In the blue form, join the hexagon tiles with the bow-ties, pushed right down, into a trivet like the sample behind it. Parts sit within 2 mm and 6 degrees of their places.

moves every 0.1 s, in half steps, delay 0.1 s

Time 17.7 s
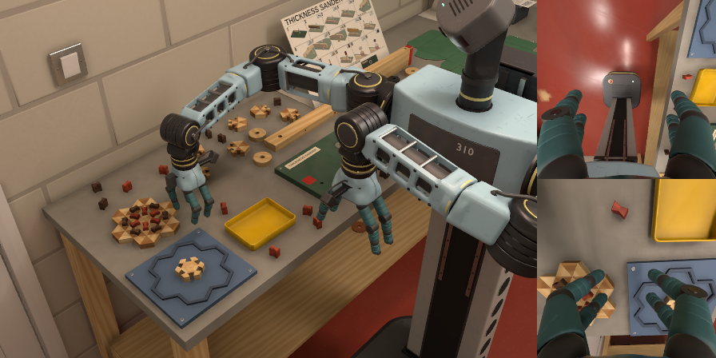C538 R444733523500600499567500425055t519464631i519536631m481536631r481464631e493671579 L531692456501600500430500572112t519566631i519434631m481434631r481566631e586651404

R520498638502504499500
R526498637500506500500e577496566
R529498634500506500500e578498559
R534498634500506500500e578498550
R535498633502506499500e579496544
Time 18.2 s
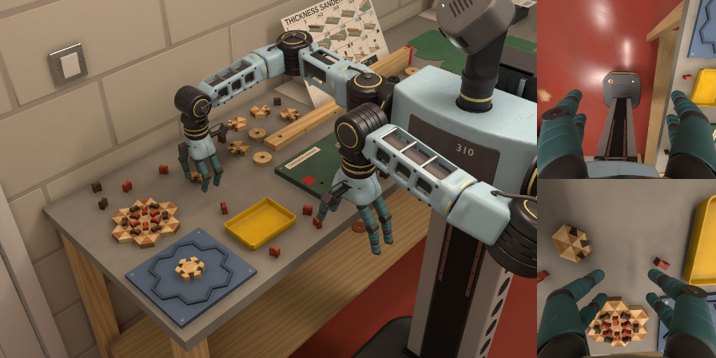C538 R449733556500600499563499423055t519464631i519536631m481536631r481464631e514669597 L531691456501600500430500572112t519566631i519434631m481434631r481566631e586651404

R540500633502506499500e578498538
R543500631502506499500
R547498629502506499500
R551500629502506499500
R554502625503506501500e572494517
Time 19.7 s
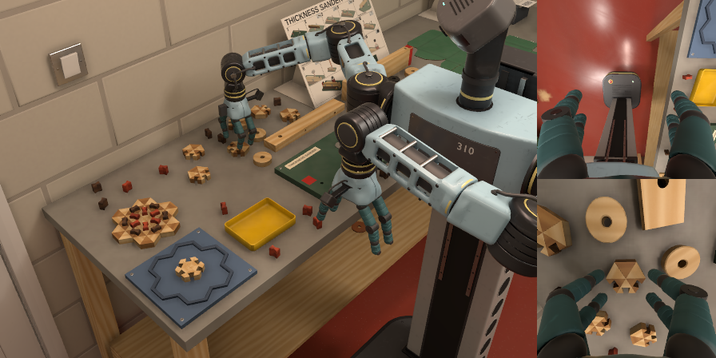C538 R468741607500600499557500418055t519464631i519536631m481536631r481464631e543668606 L531692456501600500430500572112t519566631i519434631m481434631r481566631e586650404

R502520499
R502540499502500499500e489514501
R502546499
R501534497
R501516497
hold
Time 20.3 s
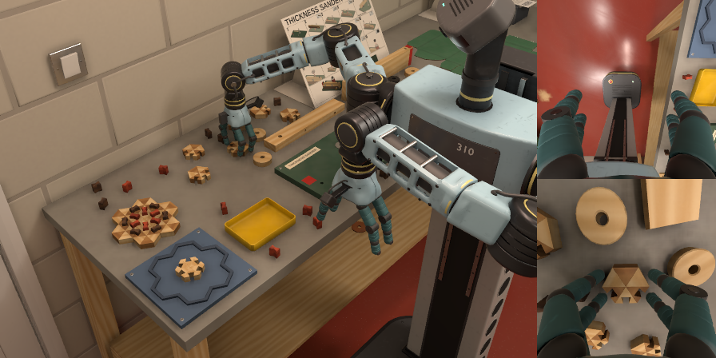C538 R468747607500600500557500418055t519464631i519536631m481536631r481464631e541670606 L531692456501600500430500572112t519566631i519434631m481434631r481566631e586651404

hold
R503498501
hold
Rt500505500i500495500m500495500r500505500
hold
Rt500505500i500495500m500495500r500505500
Rt500505500i500495500m500495500r500505500
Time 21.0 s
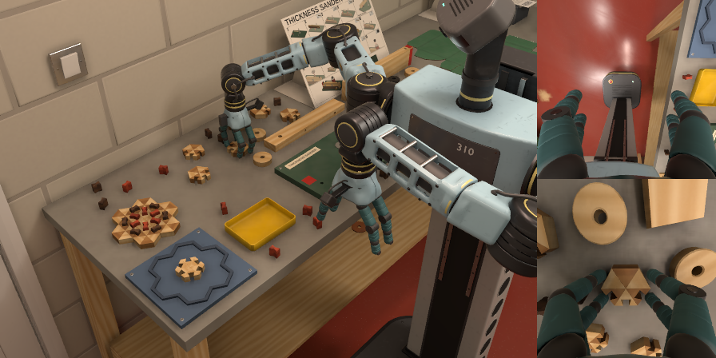C538 R468748607500600500557500418049t519467631i519533631m481533631r481467631e541671606 L531692456501600500430500572112t519566631i519434631m481434631r481566631e586651404

Ri500495499m500495499r500505499
Rt500506499i500490498m500490498r500510498
R503496501t500506499i500489498m500490498
R503480501i500490498
R504458498
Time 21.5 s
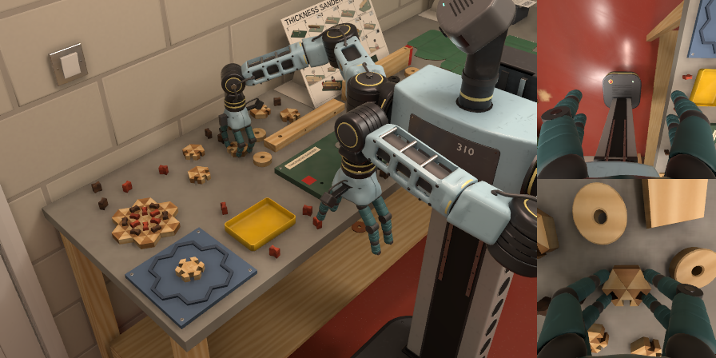C538 R468748607500600500557500418042t519471631i519529631m481529631r481471631e541670606 L531692456501600500430500572112t519566631i519434631m481434631r481566631e586651404

R498434488
R491420471e504486500
R479428439500498500500e483488498
R466448405500496500500e461494495
R460470379500494500500e442500492
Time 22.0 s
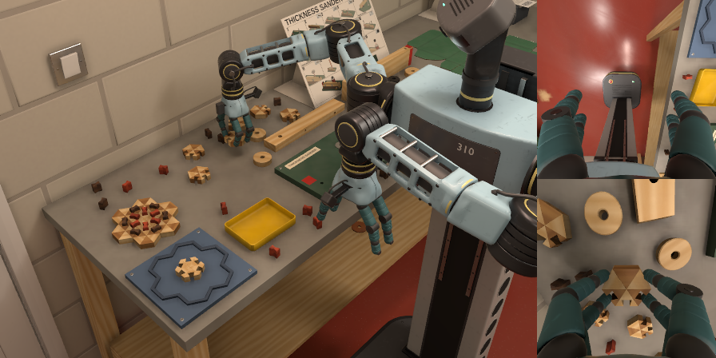C538 R466736603500600500557500418042t519471631i519529631m481529631r481471631e542668606 L531692456501600500430500572112t519566631i519434631m481434631r481566631e586651404

R458486368500494500500e433502488
R463494364498494501500e428502483
R469498363498494501500e424506479
R474498363498494501500e421508474
R477496361498494501500e418508468
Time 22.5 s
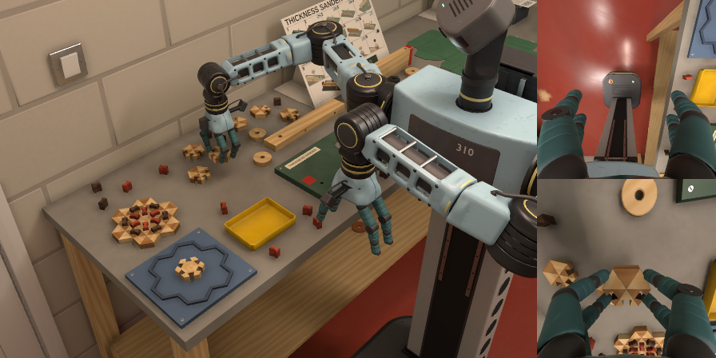C538 R457732576500600501561501421042t519471631i519529631m481529631r481471631e528667603 L531692456501600500430500572112t519566631i519434631m481434631r481566631e586651404

R482498361498494501500e418510464
R485498359498494501500
R491498361498494501500
R494498359
R499498359498494501500
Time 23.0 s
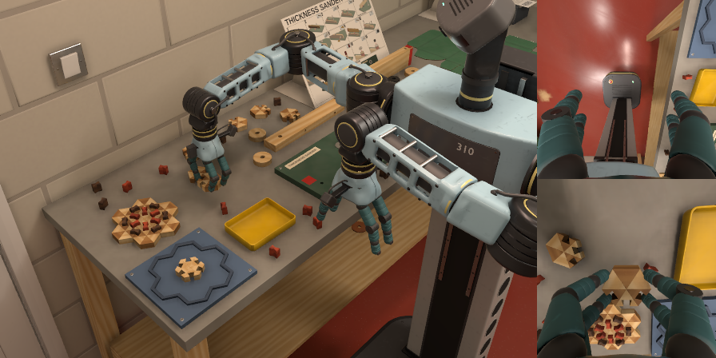C538 R452732542500600501564501424042t519471631i519529631m481529631r481471631e507669592 L531692456501600500430500572112t519566631i519434631m481434631r481566631e586650404

R503498359
R508500360498494501500
R512500363497494499500
R516506370497494499500
R517512381498494501500
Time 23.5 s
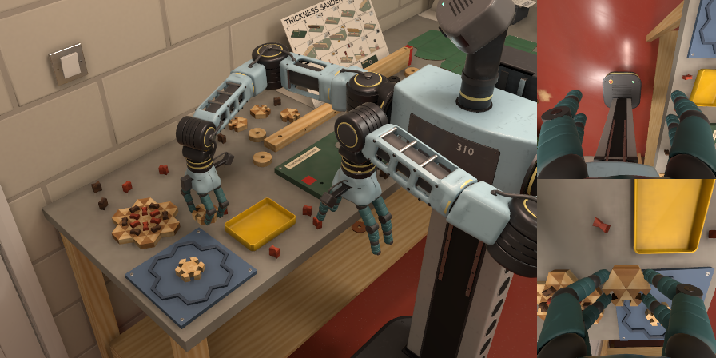C538 R453732515500600501567501426042t519471631i519529631m481529631r481471631e493671579 L531692456501600500430500572112t519566631i519434631m481434631r481566631e585650404

R515522404
R513528430
R509530461
R507526483
hold
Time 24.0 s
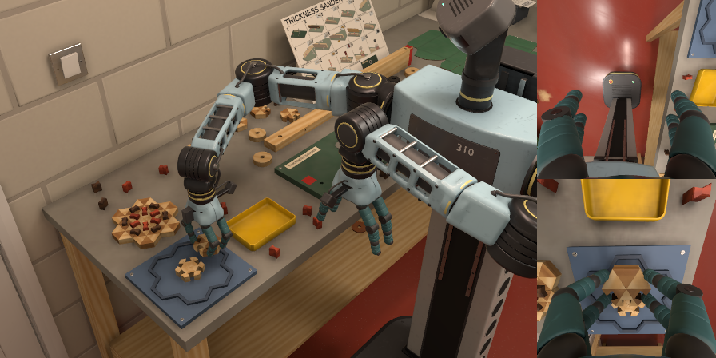C538 R455737495500600501569501428042t519471631i519529631m481529631r481471631e485673565 L531692456501600500430500572112t519566631i519434631m481434631r481566631e585650404

R503506501
R503500501498500501500
hold
hold
R504498503502498499500
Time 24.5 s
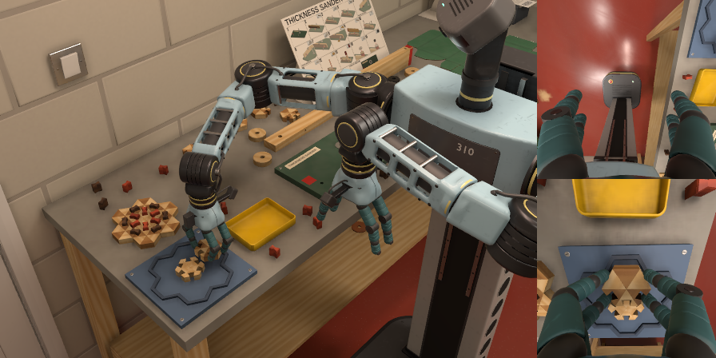C538 R455739495500600500569500428042t519471631i519529631m481529631r481471631e485674565 L531692456501600500430500572112t519566631i519434631m481434631r481566631e585650404

R505500504504498498500
R505502504
R504504503
R503510501
R502516499
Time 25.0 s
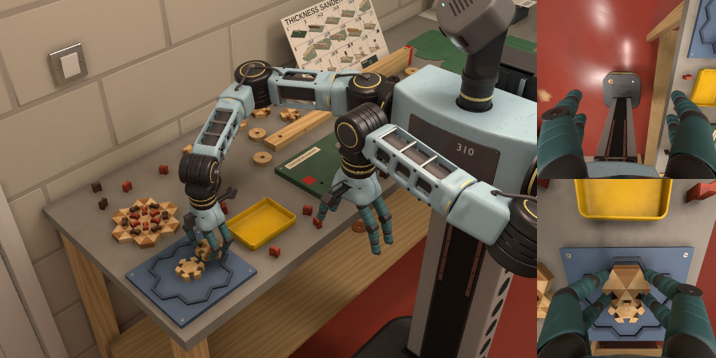C538 R456740495501600501570500428042t519471631i519529631m481529631r481471631e485674564 L531692456501600500430500572112t519566631i519434631m481434631r481566631e585650404

R502518499
R501518497
R502514499500500500500
R502510499
hold
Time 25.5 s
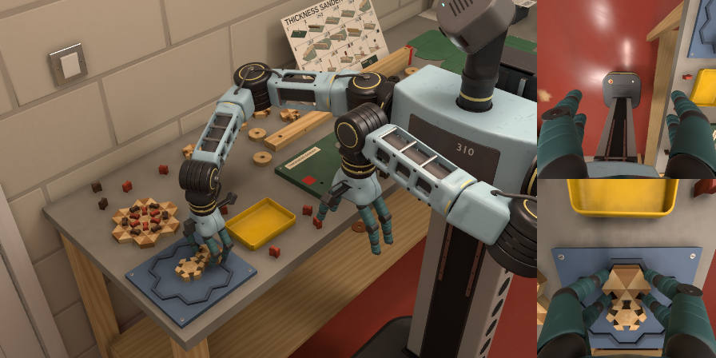C538 R455744495501600501570500428042t519471631i519529631m481529631r481471631e485675564 L531692456501600500430500572112t519566631i519434631m481434631r481566631e585650404

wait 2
Rt500504499i500494499m500494499r500507499
Rt500501500i500498500m500498500r500502500
Rt500499500i500501500m500501500r500499500
Rt500497500i500503500m500503500r500497500
Rt500495500i500505500m500505500r500495500
Rt500494500i500506500m500506500r500494500
Rt500496500i500504500
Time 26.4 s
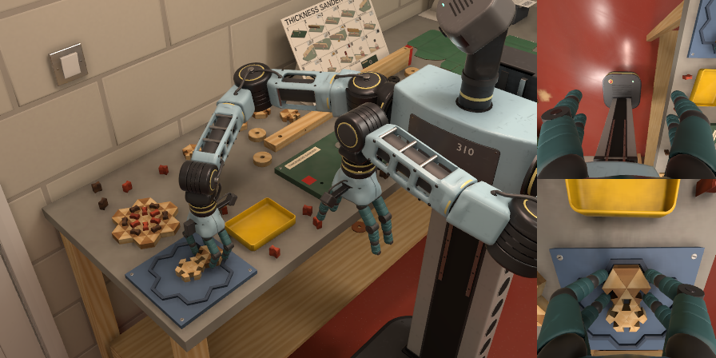C538 R455745495501600501570500428048t519468631i519532631m481532631r481468631e485675563 L531692456501600500430500572112t519566631i519434631m481434631r481566631e585650404

hold
Rm500501500r500499500
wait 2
R503480501
R505462504
R508444528
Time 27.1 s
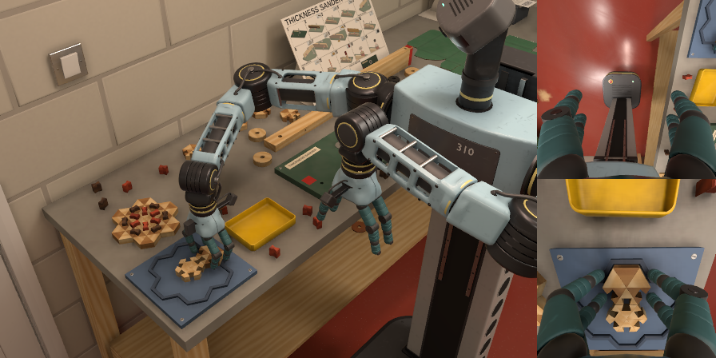C538 R455743495501600501570500428055t519464631i519536631m481536631r481464631e485675564 L531692456501600500430500572112t519566631i519434631m481434631r481566631e585650404

R513440556
R518452590
R523468617
R525484631
R527492639
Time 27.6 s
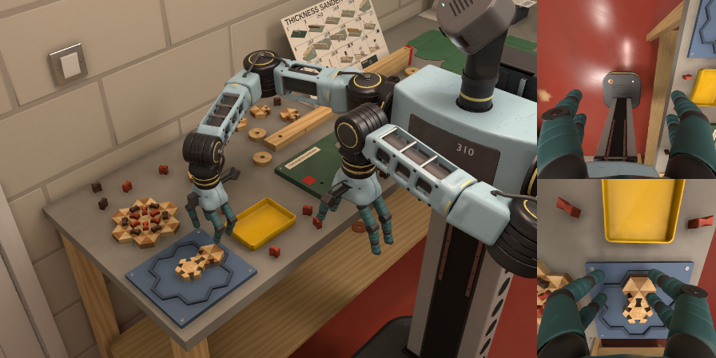C538 R457734508500600501570500428056t519464631i519536631m481536631r481464631e491672576 L531692456501600500430500572112t519566631i519434631m481434631r481566631e585650404

R527498639e590488591
R527498639e594496582
R529500638e599498568
R529500638
R527500639502502499500
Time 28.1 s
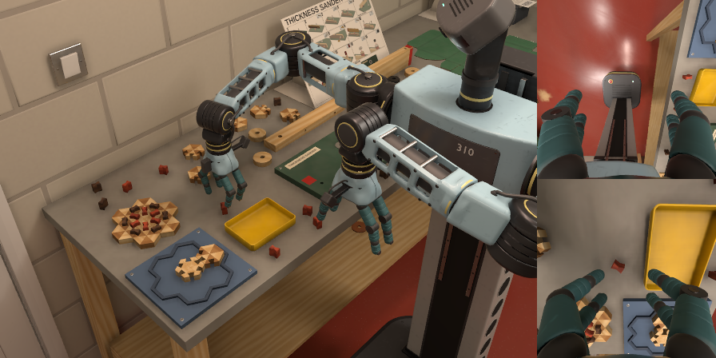C538 R463733538500600501570500428056t519464631i519536631m481536631r481464631e512669595 L531692456501600500430500572112t519566631i519434631m481434631r481566631e586651404

R527498639502504499500
R527498639502508499500e594490530
R527498639502508499500e591494523
R527498639502510499500e585496516
R527498639500508500500e578496511
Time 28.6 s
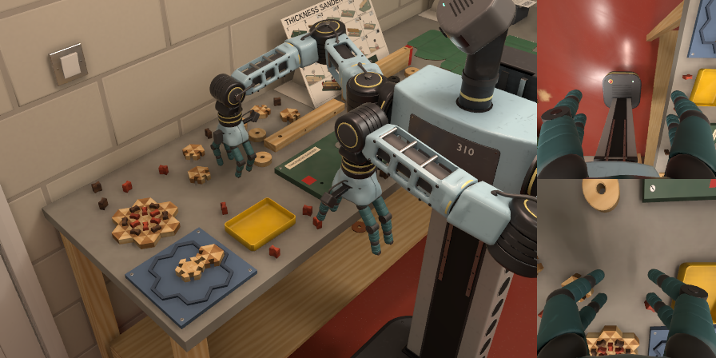C538 R468733567501600500567500426056t519464631i519536631m481536631r481464631e534667604 L531692456501600500430500572112t519566631i519434631m481434631r481566631e586651404

R527498639501508502500e566496506
R526498637501508502500e556496503
R526500637503510501500e546502501
R526500637503510501500
R526498637503510501500
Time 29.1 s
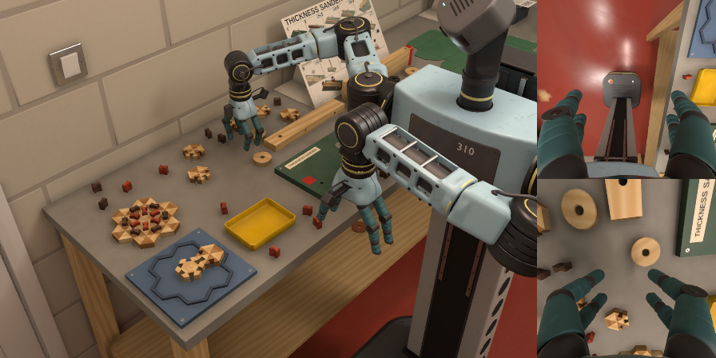C538 R473733597500600500562500422056t519464631i519536631m481536631r481464631e549666606 L531692456501600500430500572112t519566631i519434631m481434631r481566631e585651404

R526498637503508501500
R526498637503508501500e504508500
R527498639503508501500
R526500637501510502500
R526502636501510502500
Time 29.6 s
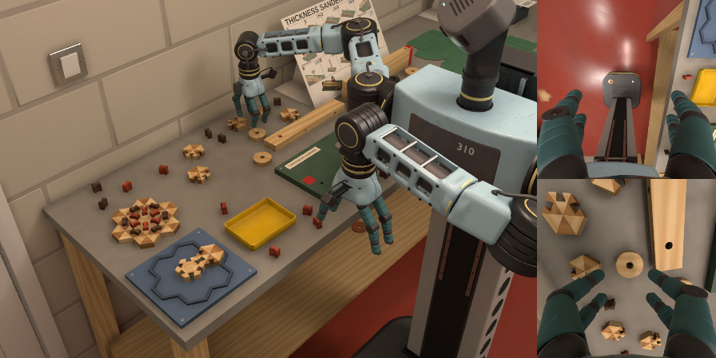C538 R479733630500600500557500418056t519464631i519536631m481536631r481464631e551668606 L531692456500600500430500572112t519566631i519434631m481434631r481566631e586651404

R524508628503508501500
R523514617503508501500
R517524593
R512532566
R506530537504502500500
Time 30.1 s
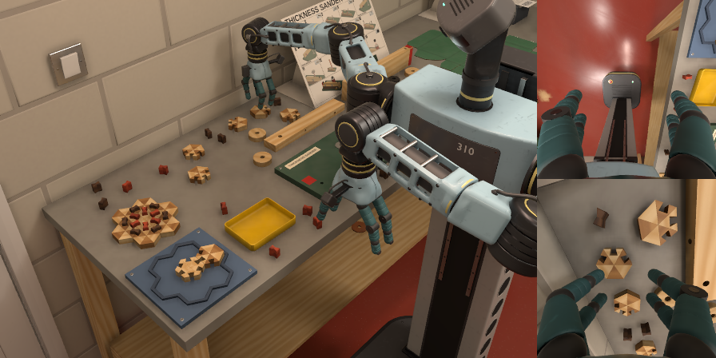C538 R484736654500600498552499415056t519464631i519536631m481536631r481464631e543670606 L531692456500600500430500572112t519566631i519434631m481434631r481566631e586651404

R504524516
R499514503
R502506499
hold
hold
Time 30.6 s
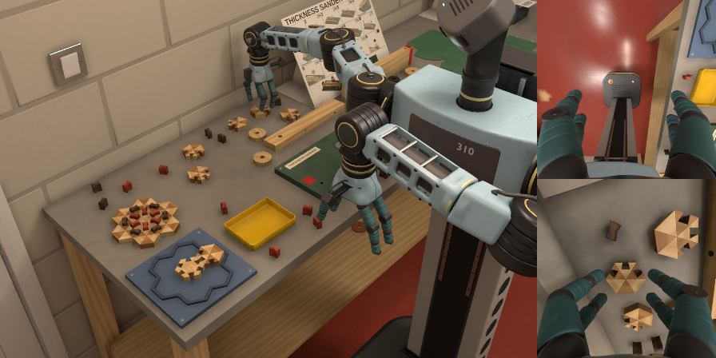C538 R485741659500600500551500414056t519464631i519536631m481536631r481464631e539673605 L531692456501600500430500572112t519566631i519434631m481434631r481566631e586651404

hold
R499520498
R496540497499500498500
R496546497
R498534496
R502518499
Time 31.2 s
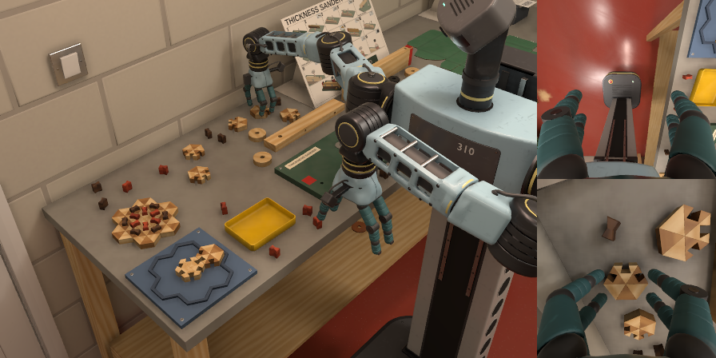C538 R484746658500600500551500414056t519464631i519536631m481536631r481464631e536676605 L531692456500600500430500572112t519566631i519434631m481434631r481566631e586651404

hold
hold
hold
hold
Rt500505500i500495500m500495500r500505500
hold
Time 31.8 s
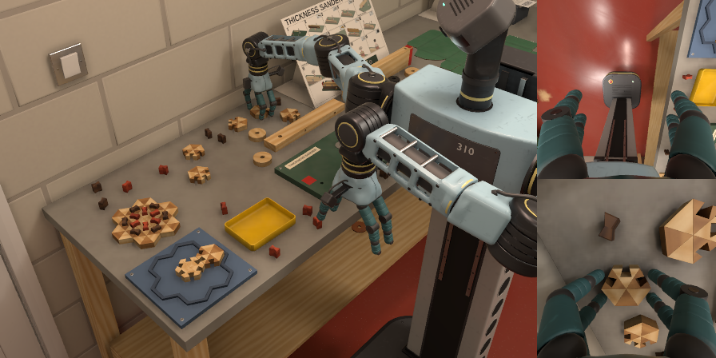C538 R484748658501600500551500414055t519464631i519536631m481536631r481464631e536677605 L531692456501600500430500572112t519566631i519434631m481434631r481566631e586651404

Rt500505500i500495500m500495500r500505500
Rt500505500i500495500m500495500r500505500
Rt500503500
Rt500505499i500491498m500491498r500509498
R502494499t500505499i500490498m500490498r500510498
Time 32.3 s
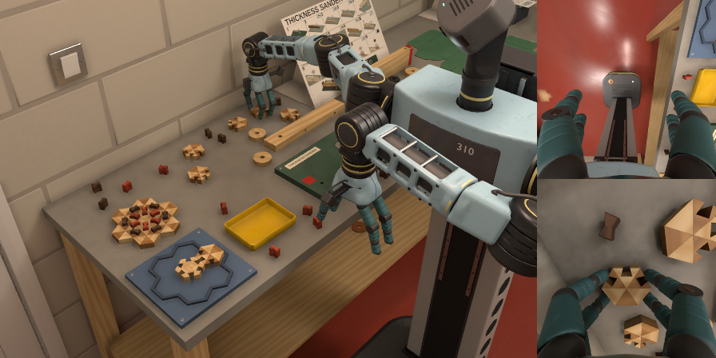C538 R484748658501600500551500414044t519470631i519530631m481531631r481469631e536677605 L531692456501600500430500572112t519566631i519434631m481434631r481566631e586651404

R502480499i500491498e504500498
R501460497t500505499
R496436488501498502500m500492499
R490420476500496500500
R468426447500488500500
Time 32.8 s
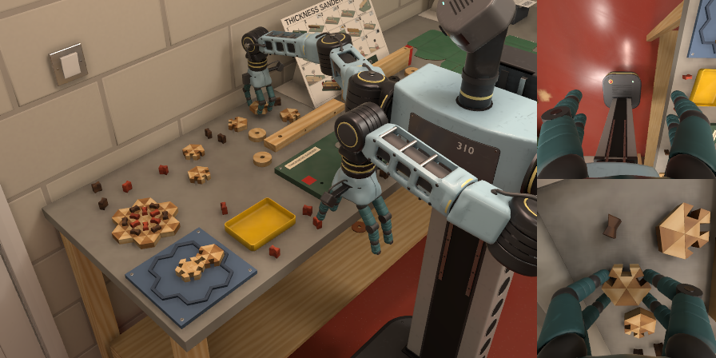C538 R483743658500600500552500414042t519471631i519529631m481529631r481471631e537675605 L531692456501600500430500572112t519566631i519434631m481434631r481566631e586650404

R448446417498482501500
R433470393498476501500
R429484381498474501500e493492499
R432492378498474501500e481496499
R435496376498474501500e480502497
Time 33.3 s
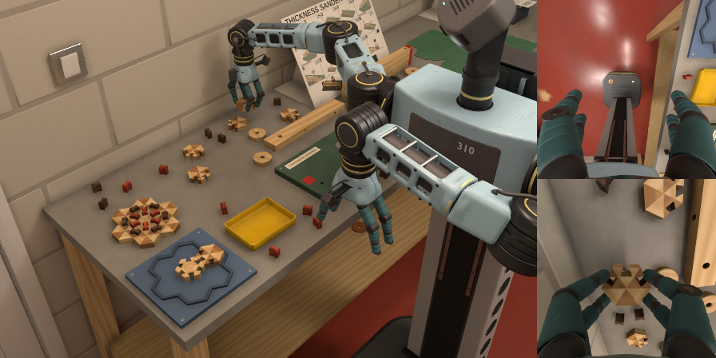C538 R471732639500600501564500423042t519471631i519529631m481529631r481471631e539668605 L531692456501600500430500572112t519566631i519434631m481434631r481566631e586651404

R439498374498474501500e469502496
R441498370498474501500e468502494
R445500369497474499500e460502492
R450500368497474499500e452500489
R454500368497474499500e451502487
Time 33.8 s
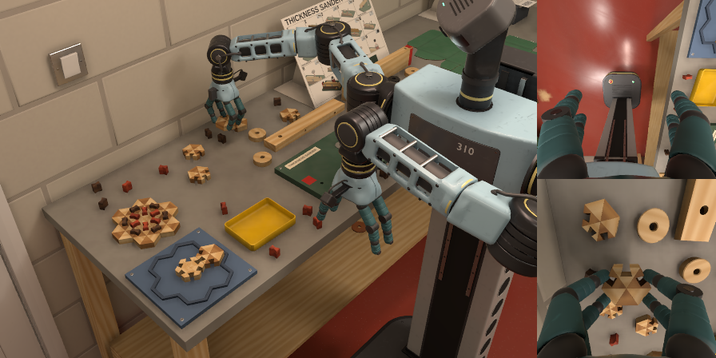C538 R457732612500600501577500437042t519471631i519529631m481529631r481471631e532668604 L531692456501600500430500572112t519566631i519434631m481434631r481566631e586651404

R458498367498476501500e450504486
R462498366498476501500
R466498365498476501500
R470498365498474501500
R472498364498474501500
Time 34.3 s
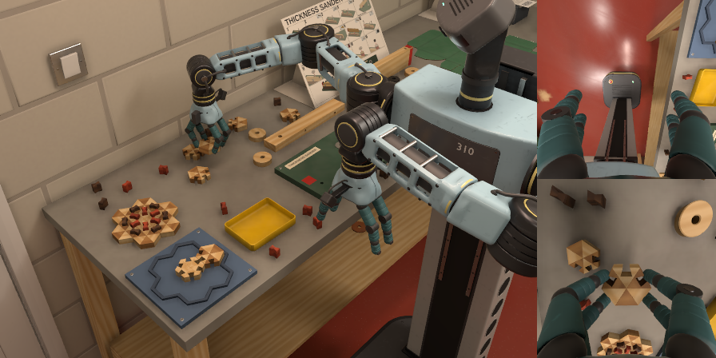C538 R449732586500600501587500450042t519471631i519529631m481529631r481471631e523668601 L531692456501600500430500572112t519566631i519434631m481434631r481566631e586651404

R476498364498474501500
R479498364498476501500
R484498362498476501500
R487498362498474501500
R491498361500474500500
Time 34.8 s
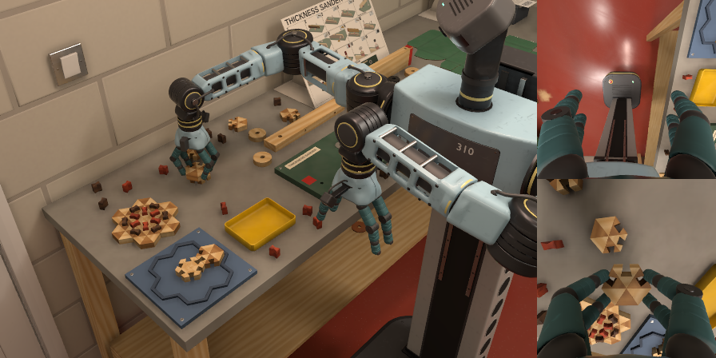C538 R442732553500600500595500469042t519471631i519529631m481529631r481471631e506669592 L531692456501600500430500572112t519566631i519434631m481434631r481566631e586651404

R495498361500474500500
R499498360498474501500
R502496361498474501500
R505498362498474501500
R509498362498474501500e443506417
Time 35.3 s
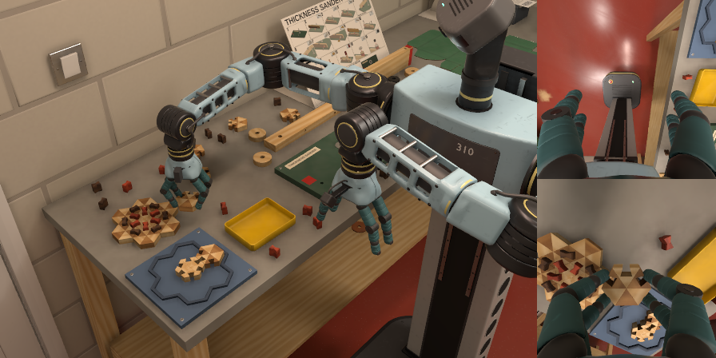C538 R441732526500600500599500487042t519471631i519529631m481529631r481471631e494671580 L531692456501600500430500572112t519566631i519434631m481434631r481566631e586650404

R514498362498474501500e448504410
R518496362498474501500e453498405
R521498363498474501500
R524500364498474501500
R526506372498474501500
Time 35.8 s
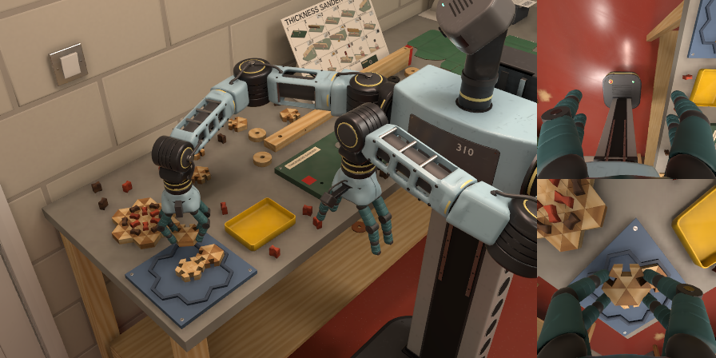C538 R443732496501600500600499506042t519471631i519529631m481529631r481471631e483672561 L531692456501600500430500572112t519566631i519434631m481434631r481566631e585651404

R528512384498476501500
R524522408498480501500
R519528433499486503500
R512530462499492503500
R507524483
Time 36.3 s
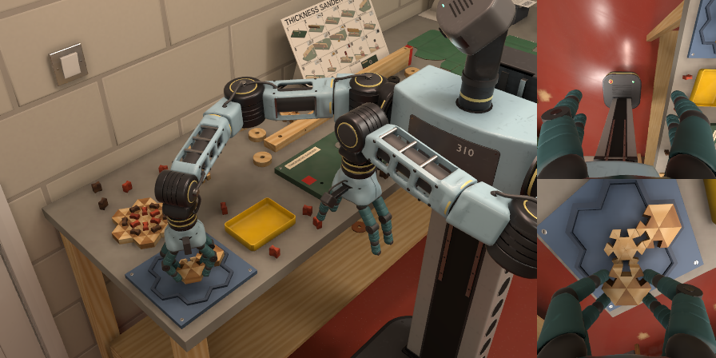C538 R448736472501600501597499523041t519471631i519529631m481529631r481471631e480673542 L531692456501600500430500572112t519566631i519434631m481434631r481566631e585651404

R503514496
R503506501
hold
hold
hold
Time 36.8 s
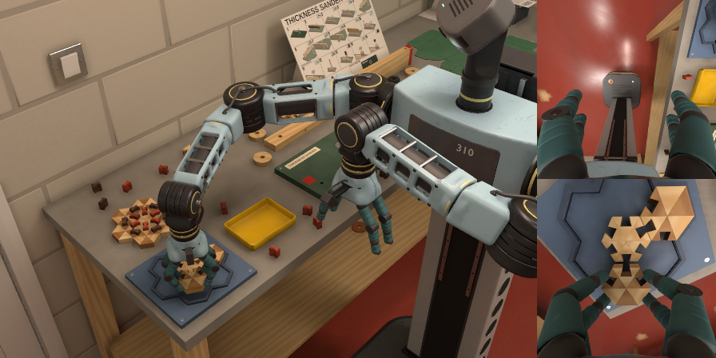C538 R448739470500600500597500524042t519471631i519529631m481529631r481471631e480675540 L531692456501600500430500572112t519566631i519434631m481434631r481566631e585651404

R504502500499500498500
R505506497
R505512497
R504516498502498499500
R503518501
R502518504
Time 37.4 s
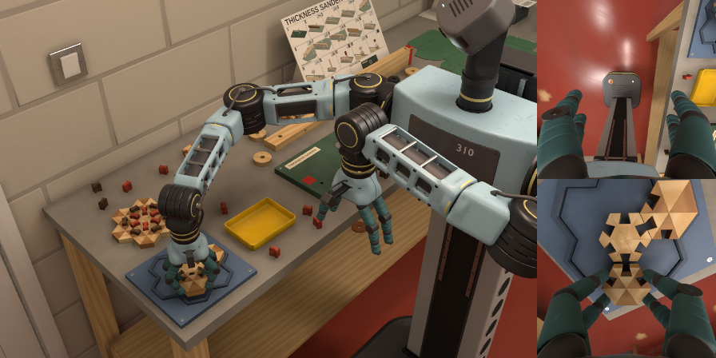C538 R448742470501600500597499525042t519471631i519529631m481529631r481471631e480676539 L531692456501600500430500572112t519566631i519434631m481434631r481566631e585651404

R502514504
R502510504
R503504501
hold
hold
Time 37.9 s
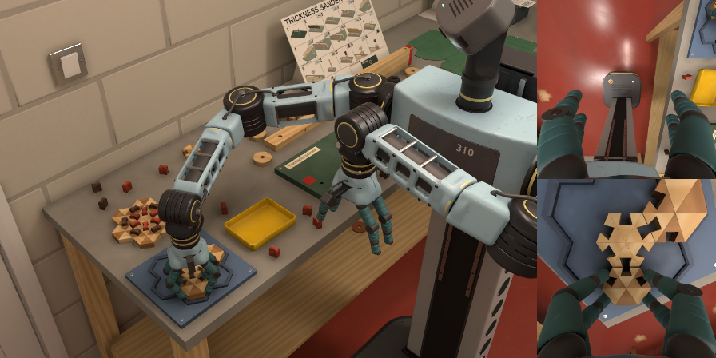C538 R448745470501600501597499525042t519471631i519529631m481529631r481471631e480677539 L531692456501600500430500572112t519566631i519434631m481434631r481566631e585651404

Rt500503500i500494499m500493499r500506499
Rt500501500i500498500m500498500r500502500
R503498501t500499500i500501500m500501500r500499500
Rt500497500i500503500m500503500r500497500
Rt500495500i500505500m500505500r500495500
Rt500494500i500506500m500506500r500494500
Rt500496500m500504500r500496500
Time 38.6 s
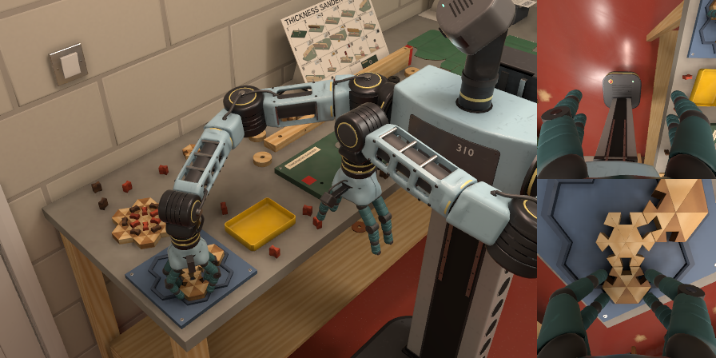C538 R448745470501600501597499525051t519466631i519533631m481534631r481466631e480677539 L531692456501600500430500572112t519566631i519434631m481434631r481566631e585651404

hold
Ri500501500
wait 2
R503480501
R503462505
R506444524498498501500
R509440552500494500500
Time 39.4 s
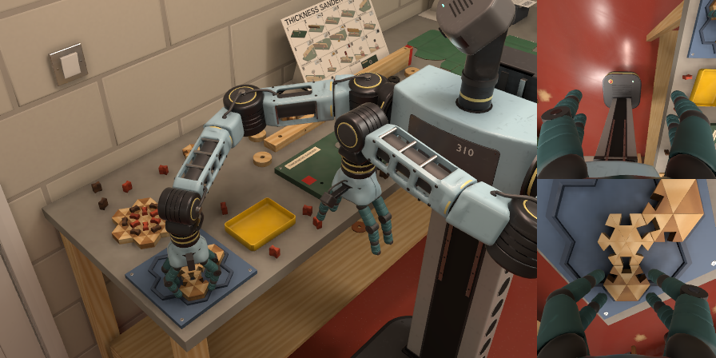C538 R448742470501600500597499525056t519464631i519536631m481536631r481464631e480676539 L531692456501600500430500572112t519566631i519434631m481434631r481566631e585651404

R512448584500490500500
R513464612500486500500
R515478628500484500500
R516488634502482499500
R516494634502482499500
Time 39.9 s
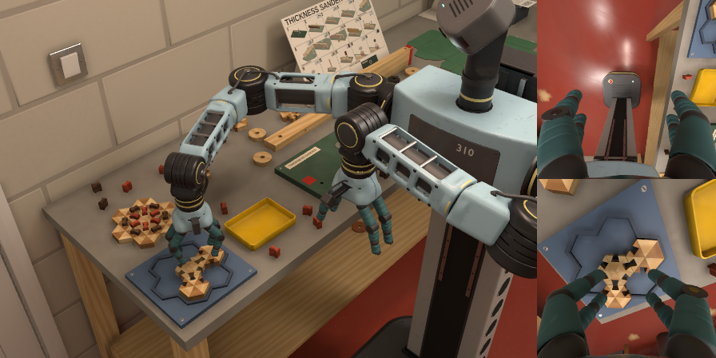C538 R450732491500600499594501533056t519464631i519536631m481536631r481464631e484672563 L531692456501600500430500572112t519566631i519434631m481434631r481566631e585651404

R516496634502482499500
R516496634502482499500
R517494636502482499500
R517494636502482499500
R517496636502482499500
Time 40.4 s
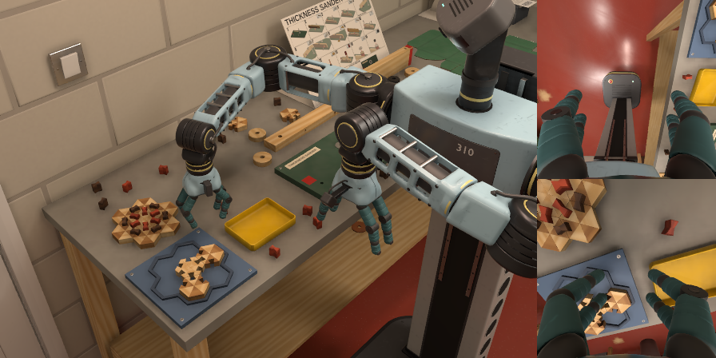C538 R453732517499600499590501544056t519464631i519536631m481536631r481464631e495671581 L531692456501600500430500572112t519566631i519434631m481434631r481566631e586651404

R516496634502484499500e579494569
R514496635502484499500e582496563
R516494634502484499500e581498552
R516494634502482499500e580496546
R516496634502482499500e578494538
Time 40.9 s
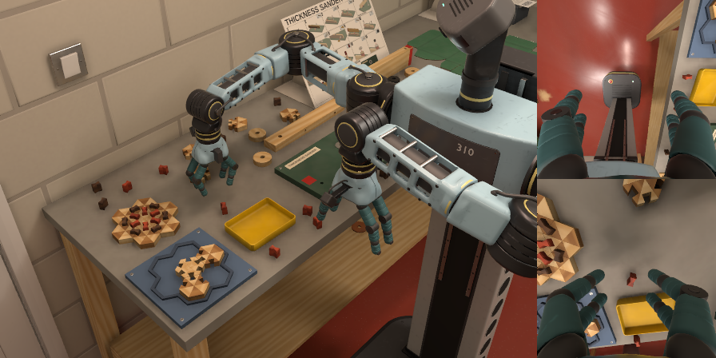C538 R456731546500600499583501555056t519464631i519536631m481536631r481464631e513669597 L531692456501600500430500572112t519566631i519434631m481434631r481566631e586651404

R516496634502482499500e569496529
R516498631502484499500e564496523
R515500628502484499500e559496519
R513506612501486502500e548498514
R511510596501488502500e534502509
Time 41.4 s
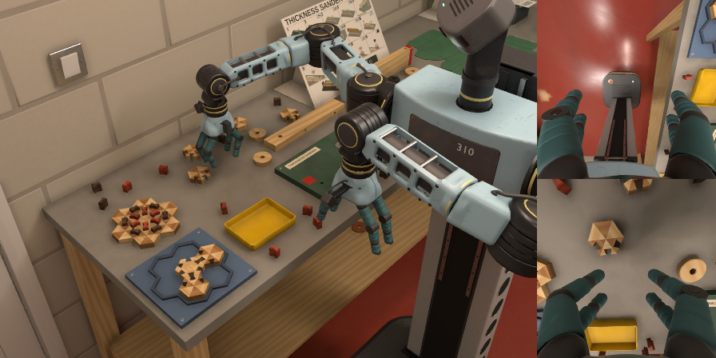C538 R458731575500600499575500566056t519464631i519536631m481536631r481464631e529668603 L531692456501600500430500572112t519566631i519434631m481434631r481566631e586651404

R510510571501490502500
R507508553
R507504530
hold
hold
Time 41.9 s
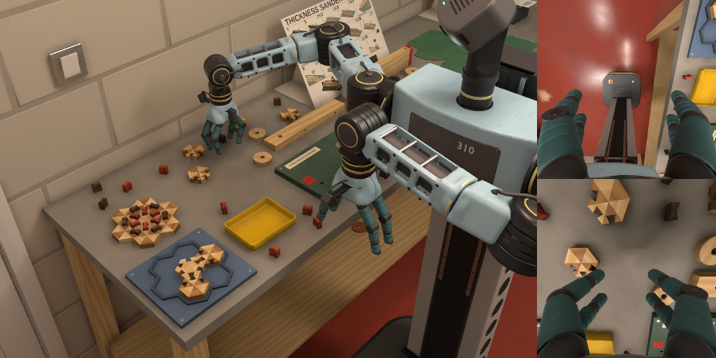C538 R460733590500600499571501571056t519464631i519536631m481536631r481464631e535668605 L531692456501600500430500572112t519566631i519434631m481434631r481566631e586650404

R502498499
hold
hold
B494500500
B483500500
